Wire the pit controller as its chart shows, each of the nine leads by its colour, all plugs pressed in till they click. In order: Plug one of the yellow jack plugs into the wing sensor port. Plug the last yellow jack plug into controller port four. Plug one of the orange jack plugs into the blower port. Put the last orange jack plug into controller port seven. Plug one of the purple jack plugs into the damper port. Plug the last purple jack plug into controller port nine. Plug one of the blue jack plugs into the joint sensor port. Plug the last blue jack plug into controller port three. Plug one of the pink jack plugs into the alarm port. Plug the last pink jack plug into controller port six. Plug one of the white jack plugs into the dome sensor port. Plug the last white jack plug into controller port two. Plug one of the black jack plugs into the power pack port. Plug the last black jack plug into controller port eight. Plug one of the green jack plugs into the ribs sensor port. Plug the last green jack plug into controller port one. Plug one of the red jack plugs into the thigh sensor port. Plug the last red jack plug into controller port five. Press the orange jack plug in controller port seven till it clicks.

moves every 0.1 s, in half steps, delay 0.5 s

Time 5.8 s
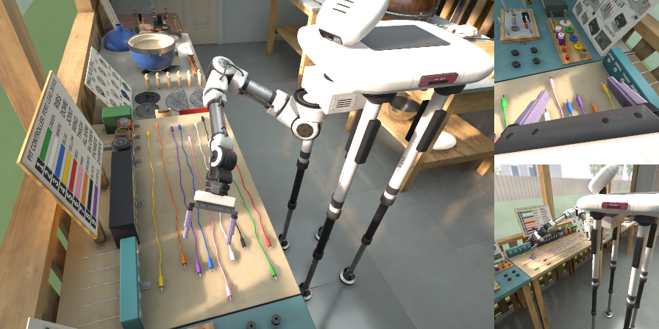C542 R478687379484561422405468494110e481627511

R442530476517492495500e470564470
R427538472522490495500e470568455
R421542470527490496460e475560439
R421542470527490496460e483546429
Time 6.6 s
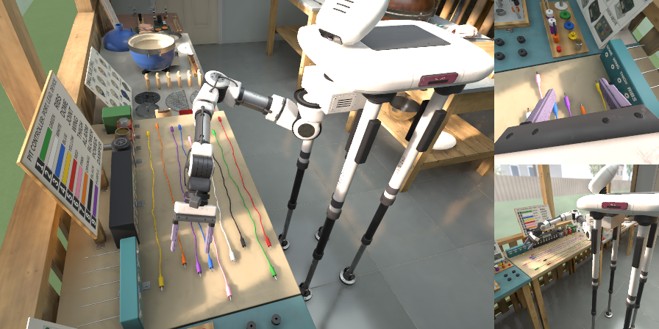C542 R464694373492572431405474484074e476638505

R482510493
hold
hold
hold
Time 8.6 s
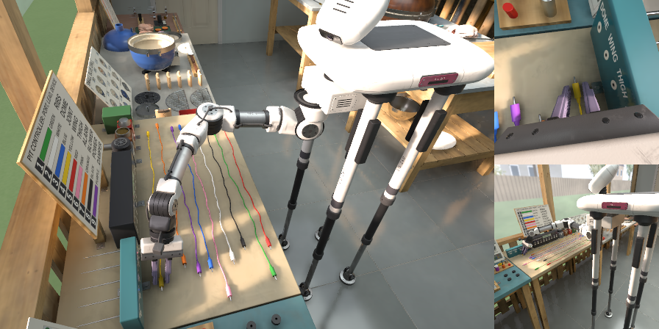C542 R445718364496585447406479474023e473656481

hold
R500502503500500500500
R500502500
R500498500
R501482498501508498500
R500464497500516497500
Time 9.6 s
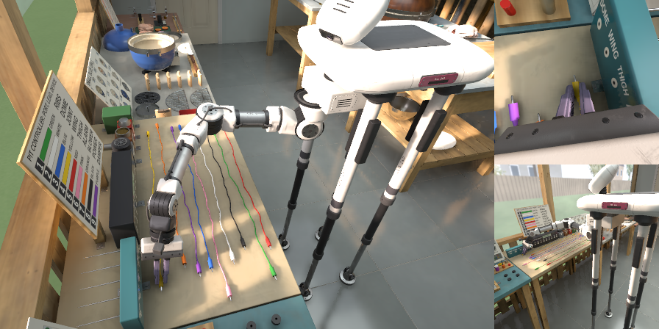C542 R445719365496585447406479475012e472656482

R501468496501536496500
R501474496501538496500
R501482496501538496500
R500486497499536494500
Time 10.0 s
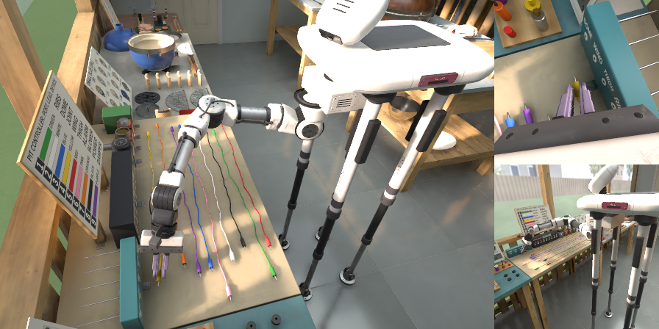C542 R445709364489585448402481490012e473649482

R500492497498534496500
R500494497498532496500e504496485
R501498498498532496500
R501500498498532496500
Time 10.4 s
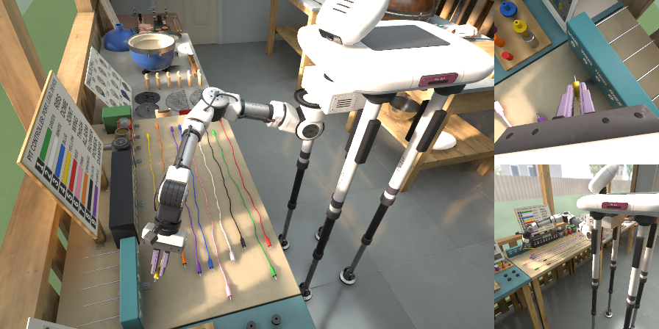C542 R445704364480586452402484513012e476640479

R503502497500532497500e504502480
R500502497500532497500e499514482
R500504497498532496500
R501504498497532497500
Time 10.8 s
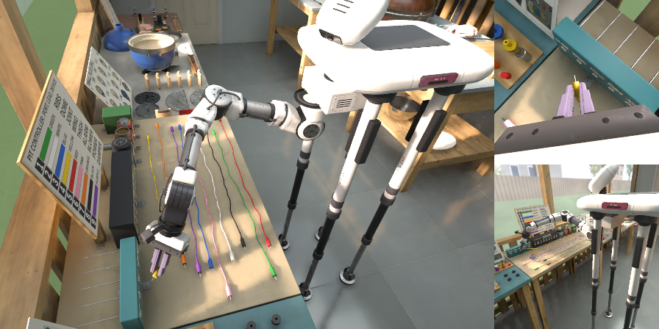C542 R445701363471586458409488540012e478636476

R501502498497532497500
R501502498497530497500
R501502498497530497500
R501504498497532497500
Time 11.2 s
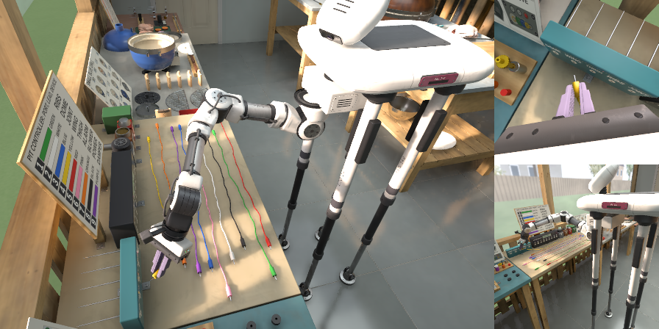C542 R445702363464587465420491560012e478637472

R501502498497532497500e511494473
R501504498497532497500
R501502498497532497500
R503504500497530497500
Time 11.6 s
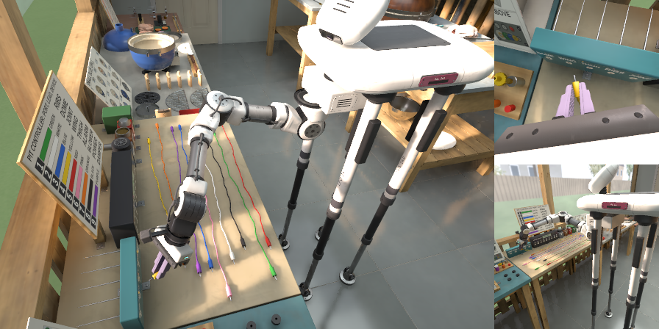C542 R445702362459587472436494576012e480637468

R501502498497524500500
R501502498497518500500
R501502498498510499500
R500500500500504500500
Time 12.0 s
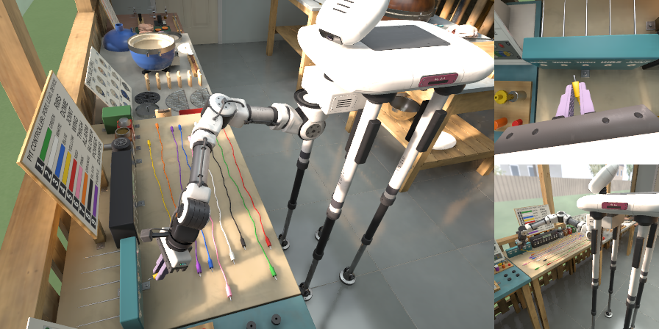C542 R446703362455587479455498589012e482636463

hold
R500500500500500500500
R500502497
R496508479e508506478
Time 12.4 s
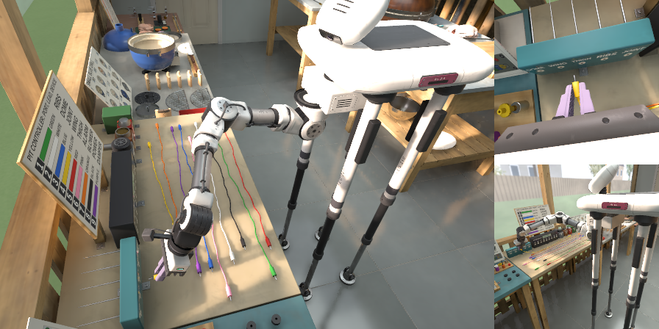C542 R446703362452587485469500595012e483637459

R495514462
R493524458
R488528470
R481520482
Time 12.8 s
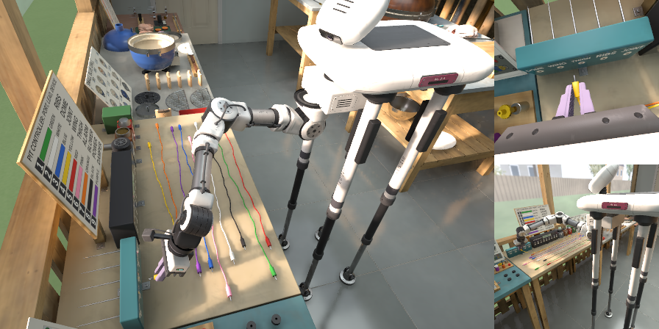C542 R446703362452587486471500596012e483637459

R478508490
R476500491
R476498491
R472500493
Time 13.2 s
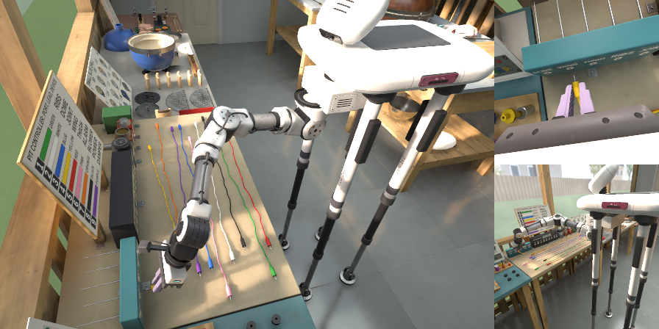C542 R445707355453587486471500596012e485641452

R469500493
R474500494
hold
hold
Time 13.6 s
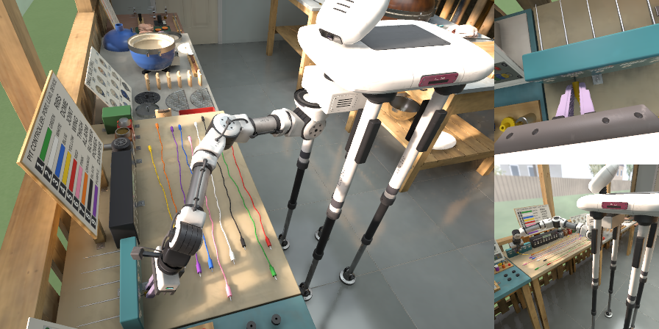C542 R441709352453587486471500596012e486645449

R494498501497500503500
R503500503499500502500e499488504
R505500504
hold
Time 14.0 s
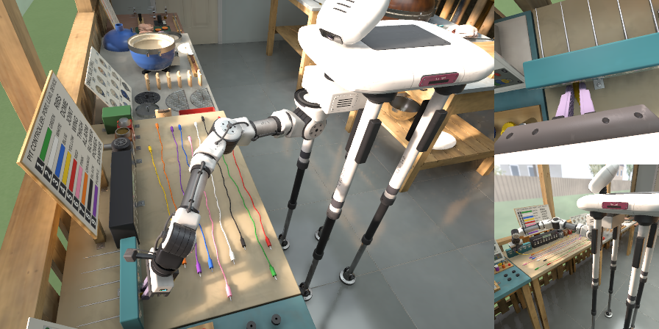C542 R438709352454588486471500596012e487647446

hold
R503500503501500498511
hold
hold
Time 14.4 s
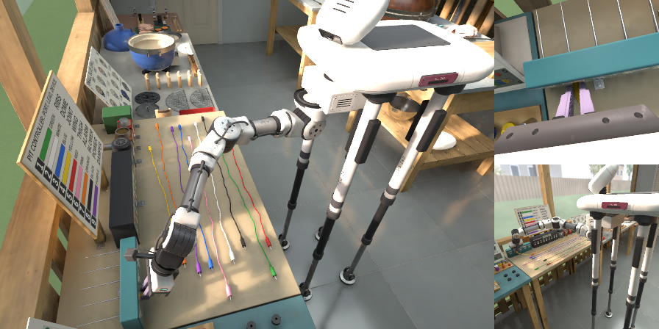C542 R438709352454588486471500596012e487646447

hold
R503494500
R513478503
R525458510500502500500
R529442531500506500500
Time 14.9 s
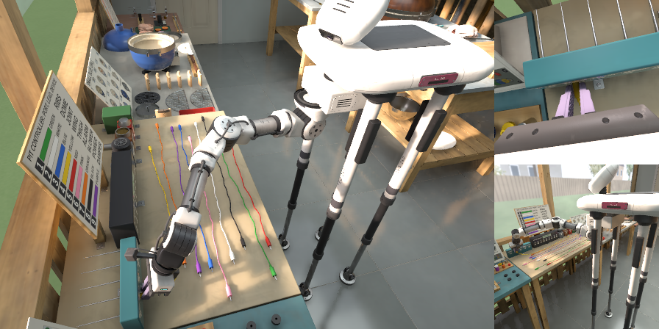C542 R438709352454587485470500596012e487646447

R524442550500510500500
R503462579500518500500
R481484600500526500500e473480578
R468498613498530499500e466500586
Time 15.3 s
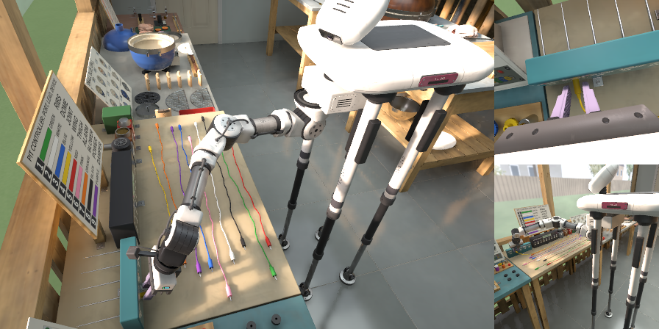C542 R440707352454588486470500596023e487645448

R465500616498532499500e468508587
R465500616500532500500e478500585
R466502614500530500500e482504583
R466502614500530500500e483514584
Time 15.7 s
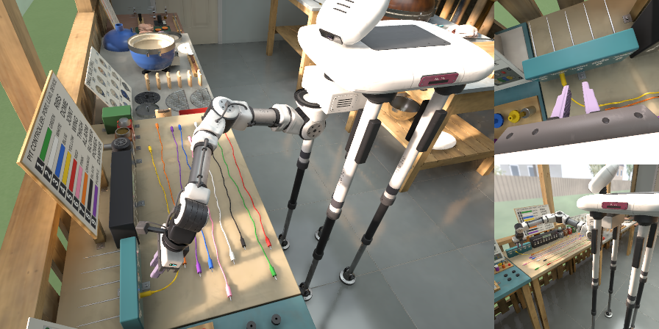C542 R443696365452587490480500598023e484635457

R466502614500530500500e487512582
R468500613500530500500e497496577
R471500613500530500500e504488575
R469502614500530500500e506490572
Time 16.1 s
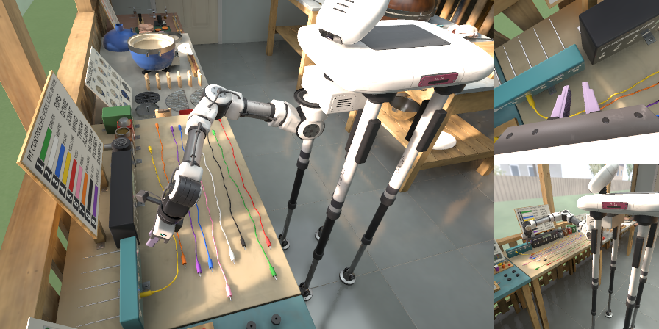C542 R436696388451587500502501600023e478635475

R468502613500532500500e509492572
R468500613500530500500e506510572
R471500613500530500500e505524573
R471500613500530500500e510518570
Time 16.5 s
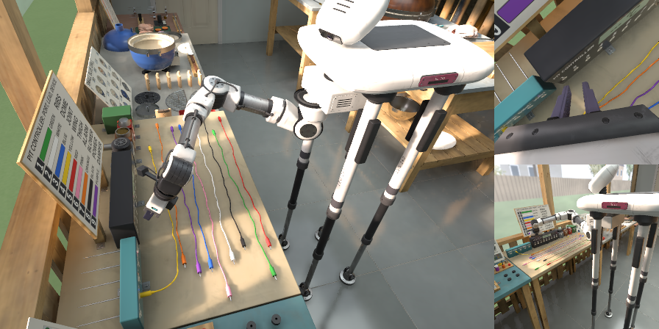C542 R429696412452587509523502597023e475636493

R468500613499530502500e515504564
R468500613500530503500e519498559
R471500613502530501500e520498555
R471500613500530500500e519500549
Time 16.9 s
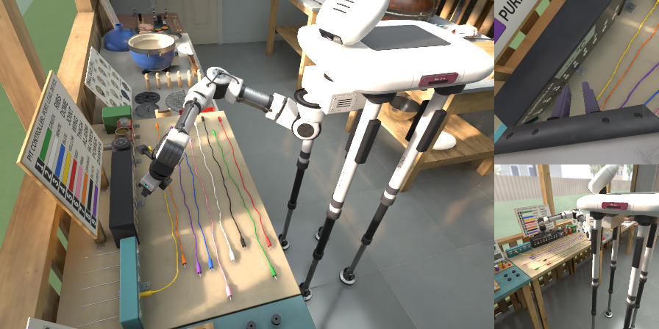C542 R423697436455587519543503590023e477636508

R469500611500530500500e519502546
R469504611500530503500e519504544
R471508613500530503500e518506541
R470514610500530500500e517510537
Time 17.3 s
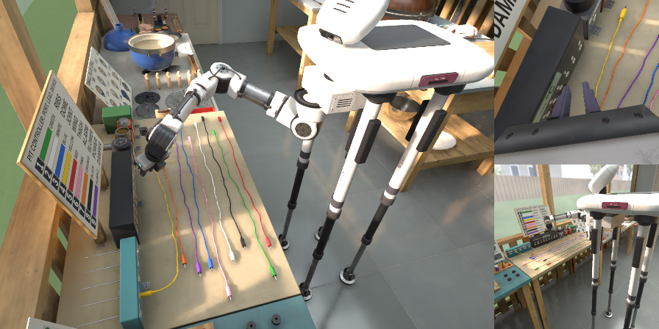C542 R417697457459587527560504580023e479638522

R472522604500528500500e512516530
R475534598502526501500e510518526
R477542589502524501500
R481538567499518502500
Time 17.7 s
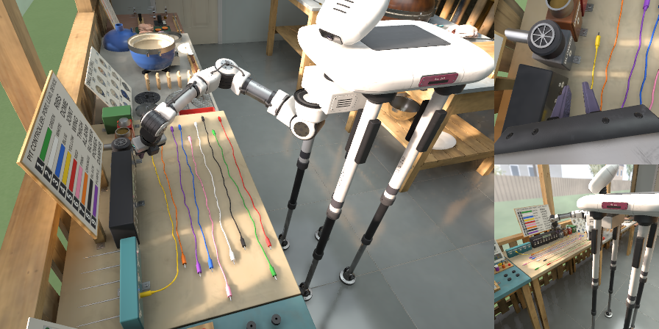C542 R411697480465587535576504565023e483638532

R488532547499512502500
R495518525500506500500
R498506509
hold
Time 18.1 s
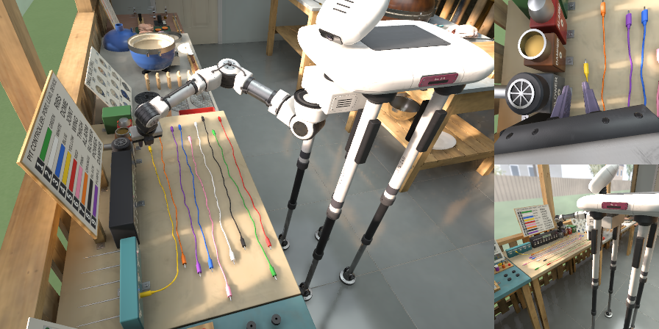C542 R404703504473587542588505547023e486641539

hold
R509518508503504497500
R516534515503506493500
R514540514503506493500
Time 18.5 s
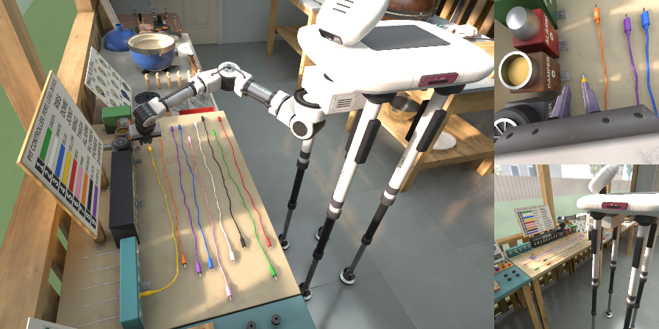C542 R402708513476587544592505539023e487646542

R508534509e496512499
R503532503501502498500e497510497
R502528501e497510497
R500518500
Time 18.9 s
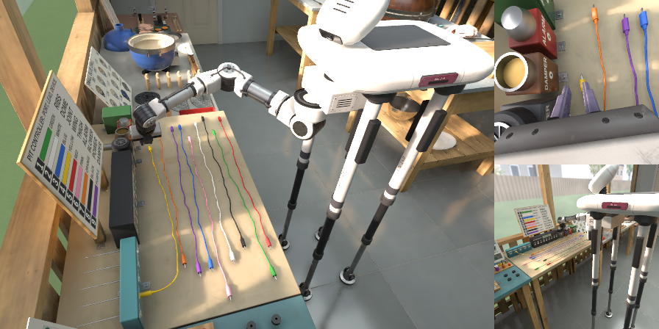C542 R403710514479587545593503538023e486646542

R500506500
hold
hold
hold
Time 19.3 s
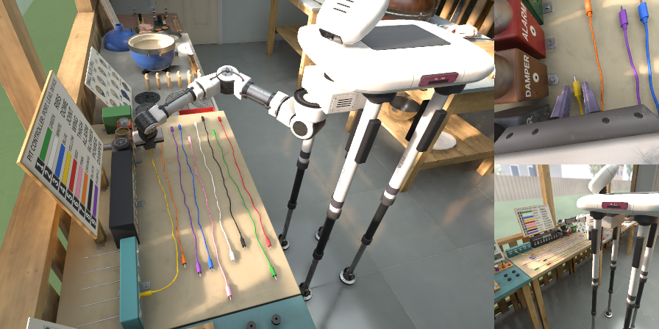C542 R404718516482586547593500536023e486649542

hold
hold
hold
R500500500500500500477
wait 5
R501488498500498500500
R502466494500494500500
